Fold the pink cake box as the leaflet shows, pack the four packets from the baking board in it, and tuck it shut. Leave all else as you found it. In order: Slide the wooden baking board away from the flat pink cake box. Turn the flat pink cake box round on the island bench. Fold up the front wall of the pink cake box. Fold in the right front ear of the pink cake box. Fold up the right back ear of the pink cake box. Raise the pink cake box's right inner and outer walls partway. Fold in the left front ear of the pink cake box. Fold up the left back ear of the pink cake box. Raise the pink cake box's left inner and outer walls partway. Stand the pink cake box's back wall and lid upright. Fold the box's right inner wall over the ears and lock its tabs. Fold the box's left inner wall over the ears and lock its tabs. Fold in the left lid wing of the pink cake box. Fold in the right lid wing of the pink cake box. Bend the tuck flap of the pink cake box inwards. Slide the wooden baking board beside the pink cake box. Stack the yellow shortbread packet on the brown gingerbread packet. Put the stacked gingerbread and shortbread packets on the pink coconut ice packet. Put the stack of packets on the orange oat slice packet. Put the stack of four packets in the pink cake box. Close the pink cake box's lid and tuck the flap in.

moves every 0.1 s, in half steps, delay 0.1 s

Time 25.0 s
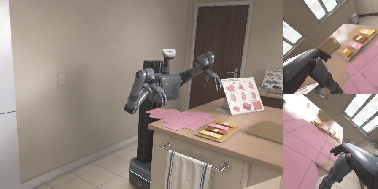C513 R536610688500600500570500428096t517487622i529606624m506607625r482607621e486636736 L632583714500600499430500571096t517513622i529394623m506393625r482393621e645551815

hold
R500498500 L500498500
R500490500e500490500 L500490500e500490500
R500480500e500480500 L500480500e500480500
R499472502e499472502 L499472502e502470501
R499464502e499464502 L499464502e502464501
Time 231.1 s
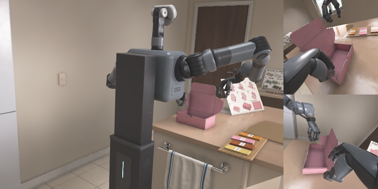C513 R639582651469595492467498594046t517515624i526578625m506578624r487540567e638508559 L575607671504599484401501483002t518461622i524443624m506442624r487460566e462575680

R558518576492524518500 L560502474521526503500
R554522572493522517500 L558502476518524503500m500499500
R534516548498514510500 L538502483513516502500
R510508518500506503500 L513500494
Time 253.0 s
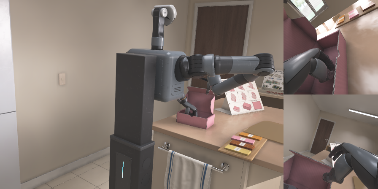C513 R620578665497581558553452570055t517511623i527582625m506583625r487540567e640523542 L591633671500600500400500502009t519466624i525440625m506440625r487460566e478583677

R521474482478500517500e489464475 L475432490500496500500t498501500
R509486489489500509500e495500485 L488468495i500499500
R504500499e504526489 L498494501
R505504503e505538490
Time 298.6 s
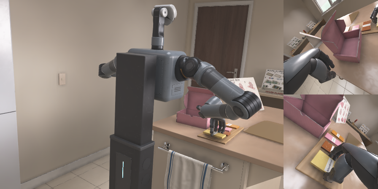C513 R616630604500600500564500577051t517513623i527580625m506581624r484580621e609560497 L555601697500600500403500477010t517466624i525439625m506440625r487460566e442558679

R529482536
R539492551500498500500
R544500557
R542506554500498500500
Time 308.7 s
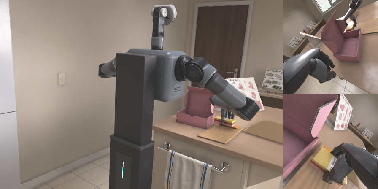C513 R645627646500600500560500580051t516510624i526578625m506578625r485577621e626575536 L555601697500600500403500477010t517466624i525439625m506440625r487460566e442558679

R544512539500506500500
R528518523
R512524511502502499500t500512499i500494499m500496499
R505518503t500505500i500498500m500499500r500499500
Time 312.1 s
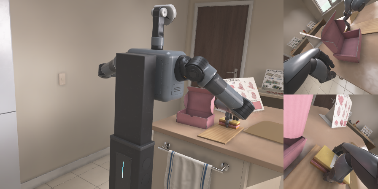C513 R655634655499600500564500577051t516512624i527580625m506580624r485579621e626578547 L555601697500600500403500477010t517466624i525439625m506440625r487460566e442558679

R503504500t501520497r500496499
Ri499490499
hold
R502502499
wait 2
R502500499
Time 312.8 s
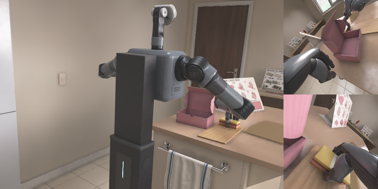C513 R655634655499600500564501577051t516512624i526579624m506579624r485578621e626578546 L555601697500600500403500477010t517466624i525439625m506440625r487460566e442558679

R502490499
R500478500
R501466502
R500462500
R497456500
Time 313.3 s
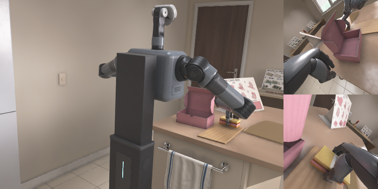C513 R655631655500600500564500577051t516512624i527579625m506579624r485579621e627576546 L555601697500600500403500477010t517466624i525439625m506440625r487460566e442558679

R497452500
R500444500
R500442500
R500458500
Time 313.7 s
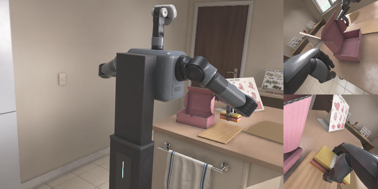C513 R655619655500600500564500577051t516512624i527579625m506579624r485579621e629572545 L555601697500600500403500477010t517466624i525439625m506440625r487460566e442558679

hold
hold
hold
R485492473500486500500 L527506525498512491500t500495500i500505500m500505500
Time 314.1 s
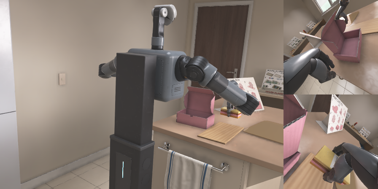C513 R655616655500600500564500577051t516512624i527579625m506579624r485579621e630572545 L555601697500600500403500477010t517466624i525439625m506440625r487460566e442558679

R468486445500470500500e505470432 L552512550494526481500
R463484436500464500500e505458424 L563514557492530478500t500495500i499505500m500505500
R459484440500464500500e502456429 L564514553493528477500t500495500i499506500m500506500
R454486444500466500500e499454435 L566520551493528477500t500499500i500501500m500501500
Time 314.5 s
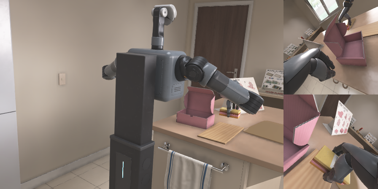C513 R650614646500600500549500587051t516512624i527579625m506579624r485579621e630566534 L564603705510599495401509492001t517462624i524444625m506445625r487460566e449561682

R450488448500466500500e499450440 L568522547493530477500t501490496i500506497m500505497r500500499
R444490454500464500500 L570528535493530477500t503476490i499513495m500511494r500500497
R436490460498464501500 L574534521493528477500t505466481i498519491m500517490
R422494475498466501500 L575542495494522478500t504473486i499516493m500512493r500500497
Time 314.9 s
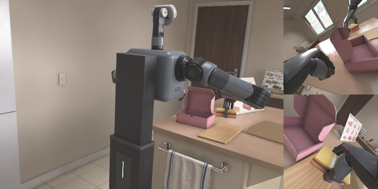C513 R639611635500600500525500597051t516512624i527579625m506579624r485579621e630557521 L580608714524596485404526513000t517457622i524447624m506450623r487460565e466569686

R410498491500470500500 L571546472497518481500t503482491i499511495m500507496r500500497
R402498509501480502500 L564548461498514486500t502490496i499507497m500503499r500500497
R402500524 L560544459499510487500t500498499i500503499m500499501r500500497
R412500545498508501500 L554542458499506490500t500502500i500501500m500497502r500500497
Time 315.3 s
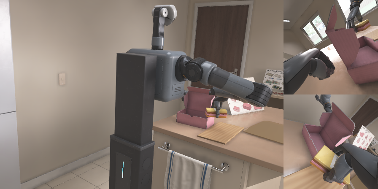C513 R620611633500600500504500600051t516512624i527579625m506579624r485579621e629556519 L596618710534591477412539525000t517455622i524447625m506451623r487460561e484576684

R424500558498522501500 L551538461498504491500i500501500r500499498
R440502565500530500500 L546534465498504494500
R457504564500534500500 L541528467499504496500m500499500r500499501
R469502562500534500500 L524516479r500500502
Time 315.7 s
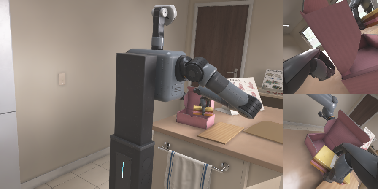C513 R604612644500600500517500598051t516512624i527579625m506579624r485579621e626574534 L608626701539588474416545528000t517458622i524446625m506449624r487459558e494581679

R477502559500534500500
R487502559500534500500 L497500500
R492502555500532500500 Lm500501500r500500501
R495500534500520500500
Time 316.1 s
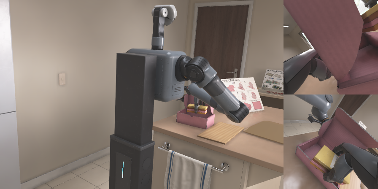C513 R599613658499600499543501590051t516512624i527579625m506579624r485579621e621584553 L611629699540588474416546529000t517458622i524446625m506448624r487459560e497582678

Lt500498500
hold
R502498496 Li500502499
R500498497502500499500
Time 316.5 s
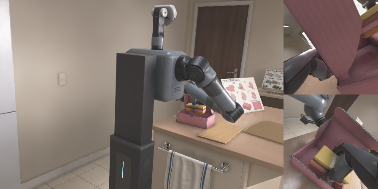C513 R598613662499600499551501586051t516512624i527579625m506579624r485579621e619586558 L611629699540588474416546529000t517458623i524446625m506449624r487459561e497582678

hold
R498500501
hold
L500498500
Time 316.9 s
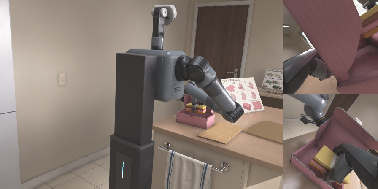C513 R598614662500600500551500586051t516512624i527579625m506579624r485579621e619586558 L611629699540588474416546529000t516458623i524447625m506449624r487459561e497582678

hold
hold
hold
R508512512500506500500 L500500500
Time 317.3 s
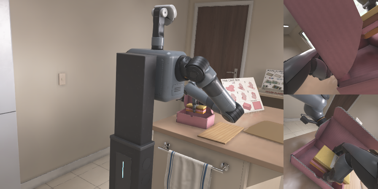C513 R598614662500600500551500586051t516512624i527579625m506579624r485579621e619586558 L611629699540588474416546529000t516458623i524447625m506449624r487459561e497582678

R515526524500512500500 Lt501497499i500503499
R514536525500510500500
R510540518500506500500
R505540509500504500500
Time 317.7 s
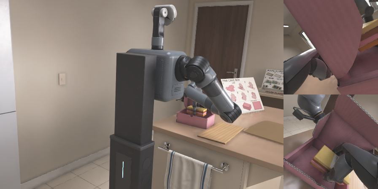C513 R601621667500600499556500583051t516512624i527579625m506579624r485579621e616587561 L611629699539588474416546529000t517458623i524447625m506449624r487459561e497582678

R501540502
R500538500e496504493
R500536500e498502494 Lt500498499i500502499
R500532500
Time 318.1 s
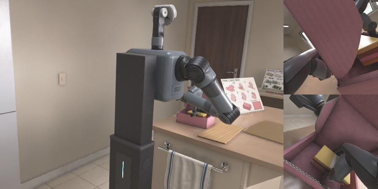C513 R602630667500600499557500582051t516512624i527579625m506579624r485579621e615589560 L611629699540588474416546529000t517458623i524447625m506449624r487459561e497581678

R500528500
R500520500 Li500502500
R499518498t501515498i500492499m500496499r500498500
Rt500505500i500497500m500499500r500499500
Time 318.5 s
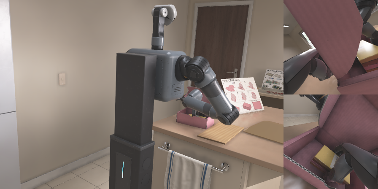C513 R602636667500600500557500582051t516512624i527579625m506579624r485579621e614590560 L611629699540588474416546529000t517458622i524447625m506449624r487459561e497581678

Rt500499500i500501500m500501500r500501500 Lt501497500i500503499
Rt500499500m500501500r500501500
Rt500499500i500502500m500502500r500502500
Rt500498500i500502500m500503500r500503500
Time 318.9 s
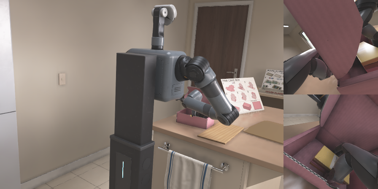C513 R602636667500600500557500582055t516510624i527581625m506581624r484580621e613590560 L611629699540588474416546529000t517458623i524447625m506449624r487459561e497581678

Rt500496500i501505500m500505500r499507500 Lm500501499
hold
Rt501499500m500503500 Lt500498499
Rr500501500
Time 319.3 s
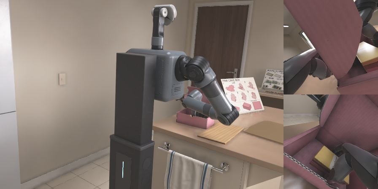C513 R602636667500600500557500582063t516506624i527586625m506585624r484586621e614590560 L611629699540588474416546529000t517458623i524447625m506449624r487459561e497581678

hold
Li500502499
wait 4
R497462497
R498424494503500500500
R495408491504498499500e521482500
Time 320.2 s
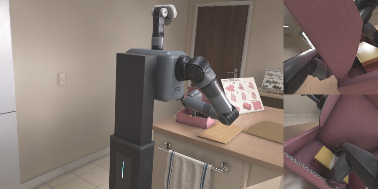C513 R601633667500600500557500582063t517507624i527586625m506586624r484587621e614589560 L611629699540588474416546529000t517458623i524447625m506449624r487459561e497582678

R491408484505498496500t500503500i500497500m500497500r500497500
R486408475508496493500i500498500m500499500
R481412469512494492500t500509500i500495500m500498500r500497500
R480410465513494491500t500501500i500499500
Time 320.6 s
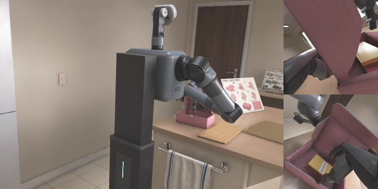C513 R600613664503600505555495583059t517509624i527584625m506585624r484585621e618586558 L611629699540588474416546529000t517458623i524447625m506449624r487459561e497582678

R481406463515494490500t500506500i500496500m500497500r500497500e517484483
R487402469515494490500t500499500i500499500m500498500r500498500e519480494
R493396482515496490500t500503500i500498500m500499500e518480511 Lt501497500i500503499
R503396497512500492500t500499500i500501500m500499500e516480534
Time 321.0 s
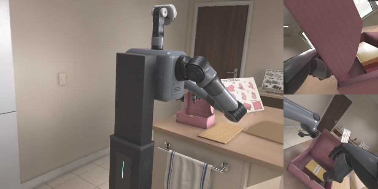C513 R596592657509598516551481584051t517514624i527581625m506582624r484582621e621583555 L611628699540588474416546529000t517458623i524447625m506449624r487459561e497581678

R513400515509502495500i500499500m500498500r500499500e516476549
R528416539505502496500t500503500i500498500m500499500 Lt500498499
R544438563500504500500t499500500i500499500m500498500r500499500 Lm500502500
R554462578497506503500t500499500
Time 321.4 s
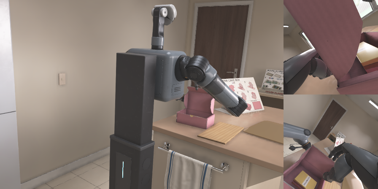C513 R599571660514596523550473582050t517514624i527580625m506581624r484581621e624578565 L611628699540588474416546529000t517457623i524447625m506449624r487459561e497581678

R557484583493506504500t500499500
R553510579491506505500
R548532570490504506500
R536548551491502508500
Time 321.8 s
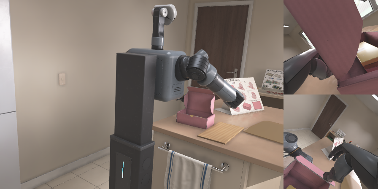C513 R611567677512598517555479581050t517514624i527580625m506580624r484581621e625572578 L611629699540588474416546529000t517458623i524447625m506449625r487459561e497581678

R523554530492502507500e497500505
R512538514
hold
hold
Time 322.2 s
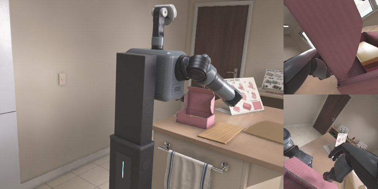C513 R616576685508599511556487582050t517514624i527580625m506580624r484581621e624571581 L611629699539588474416546529000t517458623i524447625m506449625r487459561e497581678

R499500498500500500500 Lt501497499m500501499
hold
R499502498
R488508484498500501500
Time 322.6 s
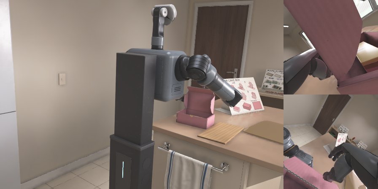C513 R616577684508599511556487581050t517514624i527580625m506580624r484581621e624571581 L611629699540588474416546529000t517458623i524447625m506449624r487459561e497581678

R474516467 Lt500497499
R469522458498500501500
R469524458497500503500
R470526460495500504500t500499500 L501502492499504498500
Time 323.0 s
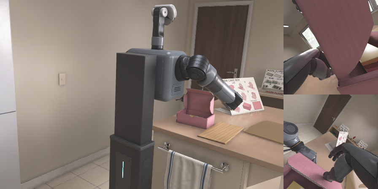C513 R611580678507599510557488582049t517515624i527580625m506580624r484581621e623575577 L611629699540588474416546529000t517458623i524447625m506449624r487459561e497581678

R473526460494500502500 L500504484499510496500
R474530461494500502500t500498500 L499504480499512496500
R476532463t500497500 L499504480499512498500
R474536464497500503500 L497502479499510498500t500498499
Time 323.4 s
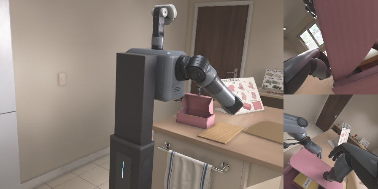C513 R605586669504600507557492582048t517515624i527580625m506580624r484581621e622579571 L610629695540587470419548534000t517458623i524447625m506449624r487459561e498582677

R477538467495500504500t500499500r500498500 L497502481499510498500
R479540470494500502500t500505500i500498500m500499500e496512471 L496502483499508498500
R481542472496500501500t500509499i500495500m500498500e496510471 L494502484499508498500
R482542476t500508499i500496500r500495500e495514470 L493502482500508500500
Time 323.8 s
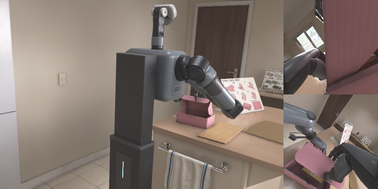C513 R600595661503600504557495582045t517517623i526578625m506579624r485579621e620583563 L609630691538586467423550540000t516458623i524447625m506449624r487459561e499582676

R484544479t500504500 L494500484500506500500
R488538484507500496500t501504500i500497500m500497500r501494500
R492528488515500490500
R495522491522500486500r500497500
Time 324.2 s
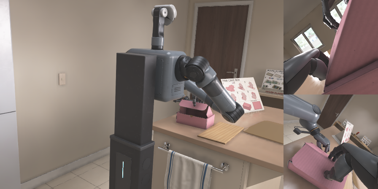C513 R597603658506599509556489582040t517519623i526575625m506576624r485573621e618586555 L609630689538586466424550542000t516458623i524447625m506449624r487459561e499583676

R499516496527502482500t500506499i500498500m500498500r500498500
R500514497528502481500
R500514500530500479500t500506499i500498500m500498500r500498500
R501514502530500479500r500499500e495500464
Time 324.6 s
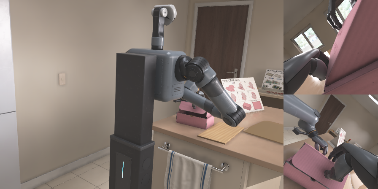C513 R597605657520594529554465577036t516521623i526573625m506574624r485571621e616588546 L609630689538586466424550542000t516458623i524447625m506449624r487459561e499583676

R504514502530500479500r500499500e497498469
R505512503530500479500r500499500e493502474 L499500498500502500500
R505510506528500481500e493504480
R505508506519500489500
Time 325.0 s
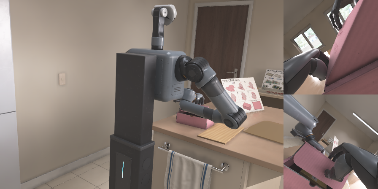C513 R597607658532583546547444568033t517523623i526572625m506573624r485570621e616588542 L609630689537586466424550542000t516458623i524447625m506449624r487459561e499583676

hold
hold
hold
R500506497505500496500
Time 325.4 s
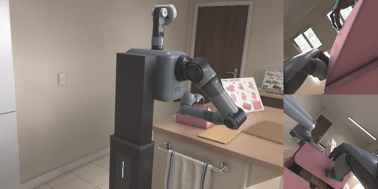C513 R597607658534579550545439565032t517524622i526572625m506573624r485570621e615588540 L609630689537586465424550542000t516458623i524447625m506449624r487459561e499583676

R498512491508498493500
R495518488506498495500 L499500496
R496518490505500496500
R496518493t500503500i500497499m500498500
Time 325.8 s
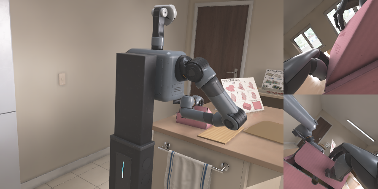C513 R596610656536576554543435563032t517524622i526572625m506573624r485571621e614588538 L609630689537586465424550542000t516458623i524447625m506449624r487459561e499583676

R496520493500500500500
R498518494495500504500t500504500
R498516494490500506500i500498500
Rt501505499
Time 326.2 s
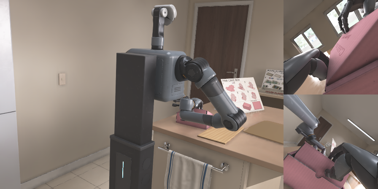C513 R595613655535578552544437564031t517524623i526571624m506572624r485570621e613588536 L609630689537586465424550542000t516458623i524447625m506449624r487459561e499583676

Ri500497500m500498500
R500502500r500499500
Rt500503500r500498500
R500502500498500501500t500502500i500498500r500499500
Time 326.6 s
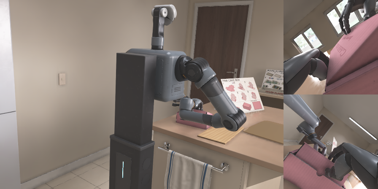C513 R595614654534579550544439566028t517527622i526571624m506572624r485570621e613589536 L609630689537586465424550542000t516458623i524447625m506449624r487459561e499583676

R497500497494500505500t500501500i500499500m500499500 Li500502500
R498500494487500509500t500499500i500501500m500501500r500501500
R496502493484500512500t500498500i500502500m500502500r500502500e507496505
R495500494484500512500t500500499i500499500m500499500r500501500
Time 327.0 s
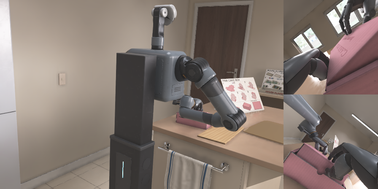C513 R594614653530584545547446570029t517526623i526572625m506573625r485570621e613589536 L609630688537586465424550542000t516458623i524447625m506449624r487459561e499583676

R495502494482500510500t500499500i500499500m500499500 Li500502499
R496502493479500513500t500497500i500502500m500502500r500503500
R496502493479500516500t500489501i501510500m500508499r499511500
R496502495479500516500t500495501i500503500m500502499r500504500
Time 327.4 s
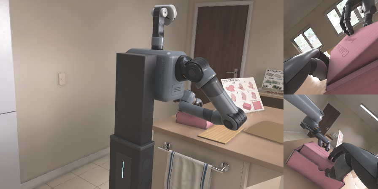C513 R593615651520593531552463577038t517522623i526576625m506578625r485575621e614588539 L609630688537586465424550542000t516458623i524447625m506449624r487459561e499583676

R496508495476500515500t500492501i500505500m500505499r499506500 Lt501496500i500503499
R496516495472498516500t500493500i500504500m500506500r500505500
R497518497475498517500t500493500m500506500e508496525
R498514501482500513500 Lt500497499
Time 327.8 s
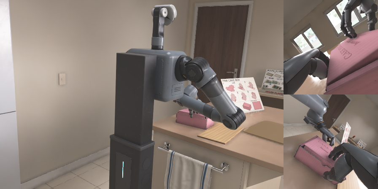C513 R592618650508599513555485582053t517513623i527582625m506585624r484582621e615588543 L609630688537586465424550542000t517458624i524447625m506449624r487459561e499583676

R500510500490500506500 Lt500498499i500502500m500501500r500500501
R500506500 Lr500500502
R500506500498500501500m500500501 Li500503499
R500508500 L500500500
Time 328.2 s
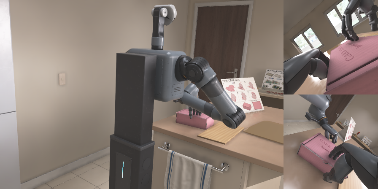C513 R592620650505600508555490583056t517512623i527582625m506586624r484583621e616588545 L609630688537586465424550542000t516458623i524447626m506449625r487459562e499583676

R500504500498500501500m500499500 Lr500501501
R500502500m500498500
hold
Rm500497500
Rm500497500
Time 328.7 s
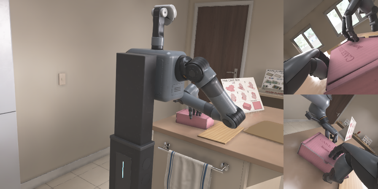C513 R592620650505600508555491583056t517511623i527582625m506584624r484583621e615588545 L609630689537586465424550542000t516458623i524447625m506449625r487460564e499583676

Rm500496500
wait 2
Rm500497500
R503498500 L500496503
R514480501500498500500m500497500 L493476514501498502500
R528458502500494500500 L488454526501496502500
R540452497500490500500m500501500 L478442530501492504500e463480524
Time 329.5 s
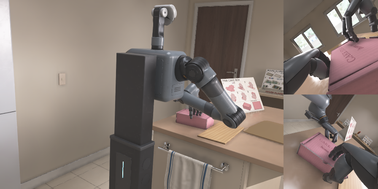C513 R594617650505600508554491583054t517511623i527582625m506581624r484583621e617586544 L608626691537587466424549542000t516458623i524447625m506449625r487460564e496582678

R550458494500488500500t500497500i500502500m500504500r500502500 L468440528502490506500e451478526
R559462491500486500500t500494500i501505500m500507500r500505500 L460442524502488509500
R565464489500484500500 L453442522504486510500
R569468488500482500500 L442444519506482513500
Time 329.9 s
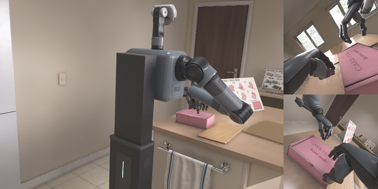C513 R604609649504600508547492588059t517509623i527584625m506585624r484585621e623580540 L602615696536589470419545537000t516458623i524447625m506449625r487460564e488578682

R573470487500482500500t500499500 L430446513507478515500
R576472484502480499500e527432455 L420452509509474516500t500502500i500498500m500496500
R578472483502480499500 L417460506512472516500t500512500i501489500m500488500r500500502
R585472482500478500500 L418468500512470516500t500517500i501489499m500486500r500500503
